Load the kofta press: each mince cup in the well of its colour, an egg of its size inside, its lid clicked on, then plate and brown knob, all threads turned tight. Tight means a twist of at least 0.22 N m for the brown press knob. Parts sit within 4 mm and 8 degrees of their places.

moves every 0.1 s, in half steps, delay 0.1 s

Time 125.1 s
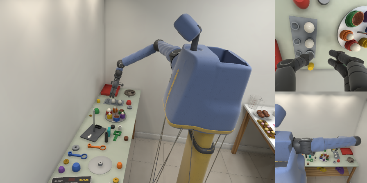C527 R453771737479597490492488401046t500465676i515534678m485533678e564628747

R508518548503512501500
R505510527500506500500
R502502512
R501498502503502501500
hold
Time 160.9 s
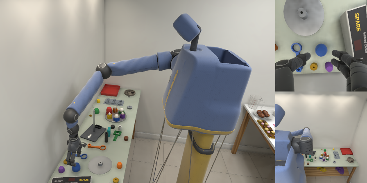C527 R414779511501600500478500402065t500455676i515543678m485543678e449648602

R501560502
R503572501
R502564499e512540475
R504542498
R504520498
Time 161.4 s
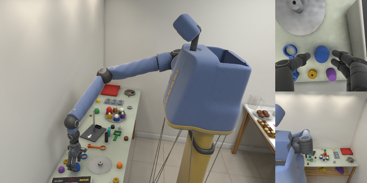C527 R414794511500600500478500402065t500455676i515543678m485543678e452656599

R502504499
hold
hold
Rt500505501i500496501m500496501
hold
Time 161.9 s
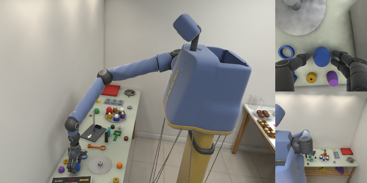C527 R414797511500600500478500402065t500455676i515543678m485543678e452658599

Rt500505500i500495500m500495500
R502498499t500505500i500495500m500495500
Rt500505500i500495500m500495500
Rt500505500i500495500m500495500
Rt500500499i500499500m500500499
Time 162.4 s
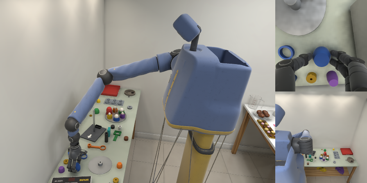C527 R414797511500600500478500402052t500462677i515537678m485537678e452658599

Rt500510497i500493498m500493498
Rt500520495i500486497m500486497
Rt500527492i500480495m500480495
R502486499t500525492m500480495
R504464498t500525492i500479495m500479495
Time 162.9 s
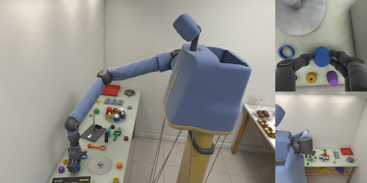C527 R414797511500600500478500402048t500465676i515535678m485536678e452658599

R505438504
R508414514
R514404529e484444545
R522408548e486440562
R528430564e493452579
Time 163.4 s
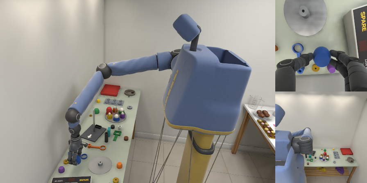C527 R415779515499600500478499402047t500465676i515535678m485535678e449647608

R534452582
R537472592
R538486593
R537492596
R538494598e520486594
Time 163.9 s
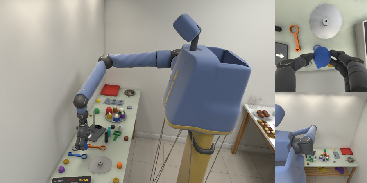C527 R424767537499600499478499402047t500465676i515535678m485535678e450639634

R539494597
R539494592
R540496599
R539496597502498499500e535490588
R539494597e538488586
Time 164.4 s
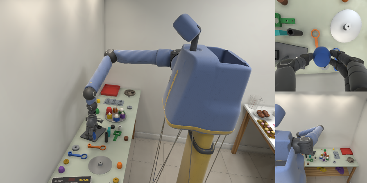C527 R434766565499600499478499402047t500465676i515535678m485535678e457636661

R539494595e544490588
R539496595e548492588
R538496598e554490589
R538494598e558488589
R539494595e561488585
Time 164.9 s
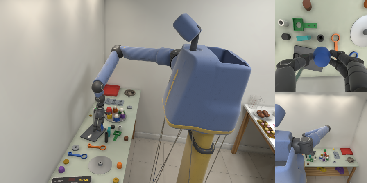C527 R444766592499600500479500402047t500465676i515535678m485535678e470632686

R539498597e566492583
R539496595e569490581
R539496595
R539498595
R537494596
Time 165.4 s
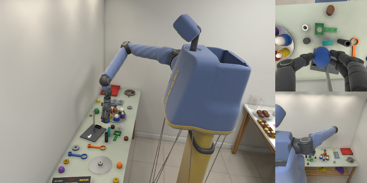C527 R454765620499600500479500402047t500465676i515535678m485535678e489629710

R539496595502498499500e582488567
R539496595e587484567
R539496595e593486565
R539498595e594490560
R539496597e599494555
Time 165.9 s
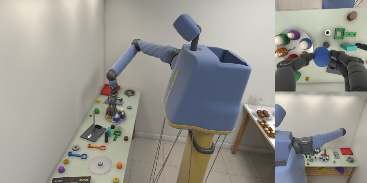C527 R464765647499600500480500402047t500465676i515535678m485535678e513626728

R533512580e576500538
R522536552e540510519
R512544526e515518506
R504532507e503516501
R500516500e496506497
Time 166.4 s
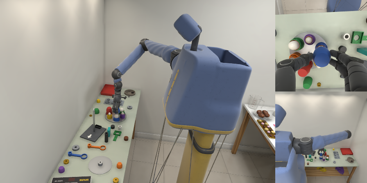C527 R472772666500600500480500402047t500465676i515535678m485535678e529627737

hold
hold
hold
hold
hold
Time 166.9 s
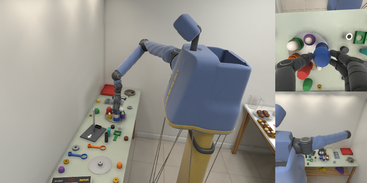C527 R471774666499600500480500402047t500465676i515535678m485535678e528628736

hold
hold
hold
R501522497
R498544496
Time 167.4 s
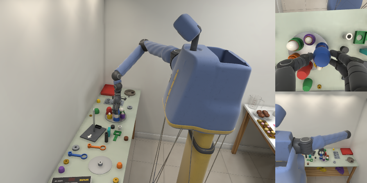C527 R471774666499600500480500402047t500465676i515535678m485535678e528628736

R498546496
R501536497
R504522498
R504512498
hold
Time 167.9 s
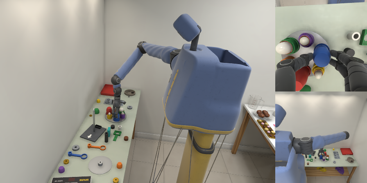C527 R471785666500600501480500402047t500465676i515535678m485535678e524633734

hold
hold
R502506499
R502514499
R502520499
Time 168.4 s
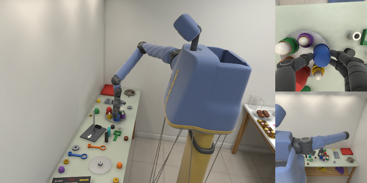C527 R471786665499600500480500402047t500465676i515535678m485535678e524633734

R502524499
R502524499500500500500
R502520499
R503512501e494500497
R503502501
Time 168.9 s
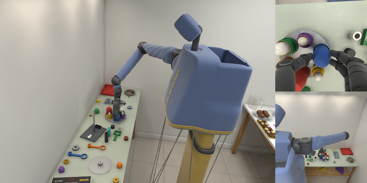C527 R471787665499600500480500402047t500465676i515534677m485534677e524634734

R504502498
hold
R502502499
hold
R504496498
hold
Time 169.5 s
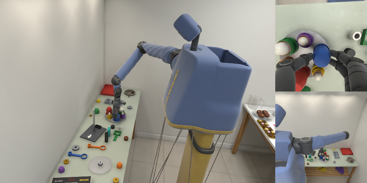C527 R471786665499600500480500402047t500465676i515534678m485535677e524633734

R501498497
hold
R504496498
hold
hold
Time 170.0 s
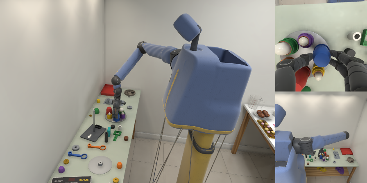C527 R471786666499600500480500402047t500465676i515534678m485535678e524633734

R501496497
Rt500524493i500481495m500481495
R501500497t500512497i500491498m500491498
R501502497t500499500i500500501m500500501
R501504497t500499500i500502500m500502500
Rt500498500i500503500m500503500
R502502499t500497500i500504500m500504500
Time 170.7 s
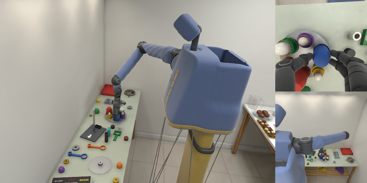C527 R471786665499600500480500402051t500463676i515536678m485536678e524633734

Rt500493500i500507500m500507500
Rm500505500
Ri500504500
hold
hold
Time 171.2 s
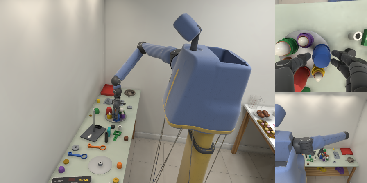C527 R471787666499600500480500402065t500456676i515543678m485543678e524633734

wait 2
R501484497
R501464497
R490442494500496500500
R471426489501492502500
R447432486501486502500e481472494
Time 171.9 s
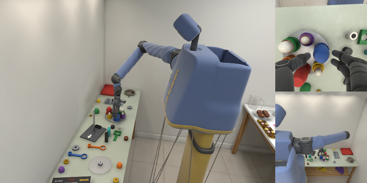C527 R470780665499600500481500402065t500456676i515543678m485543678e525631735

R424450489502480504500e465476485
R411472503500476504500e463484482
R410490522500476504500
R417496541501476506500
R426496557499476507500
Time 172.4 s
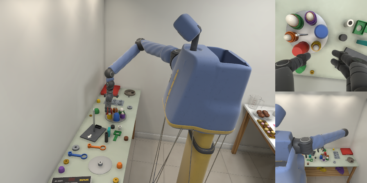C527 R449769666496600499500499400065t500456676i515543678m485543678e518625731

R433496564499476507500
R438496570499476507500e500494500
R440504569499476507500e494494497
R441516567501478506500
R445530558501480506500
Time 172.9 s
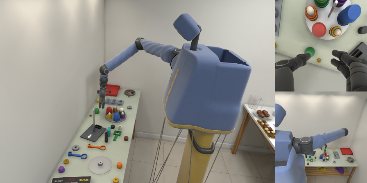C527 R429770684491600496523499403065t500456676i515543678m485543678e517624731

R452536545500482504500
R466530530500488504500
R481518515500494504500
R494506506
R500498500
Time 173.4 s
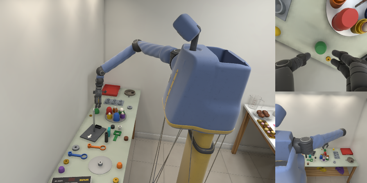C527 R417779695489599494537499407065t500456676i515543678m485543678e512628727

hold
hold
hold
R504530498
R506562499503498501500
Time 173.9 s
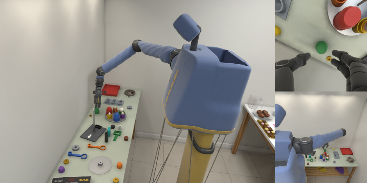C527 R416780696488599494537499407065t500456676i515543678m485543678e511628727

R504574500e473540476
R502564499e473534476
R502540499e481528483
R504518498
hold
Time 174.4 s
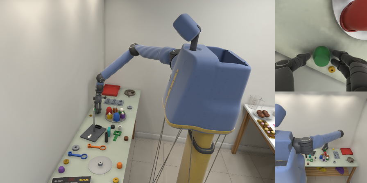C527 R417797696488599495538500407065t500456676i515543678m485543678e506636723

hold
hold
hold
Rt500504501i500496500m500496500
Ri500495500m500495500
Rt500505500i500495500m500495500
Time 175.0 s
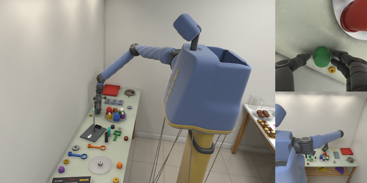C527 R417797696488599495538500407064t500456676i515543678m485542678e506637723

R504496498t500505500i500495500m500495500
Rt500505500i500495500m500495500
Rt500505500i500495500m500495500
Rt500500499i500495500m500501500
Rt500505499i500497499m500496499
